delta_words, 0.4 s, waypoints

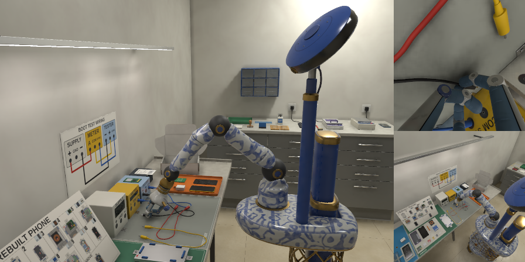R -244 770 1379, -45 89 -1, -89 -45 -1, 15, tips 0 28 102, 9 3 132, -9 4 132. Base. Camera 771, 0 24 97, 100 2 0

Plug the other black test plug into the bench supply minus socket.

R right 0 close 2t500500499i482496485m516494486 B500500500
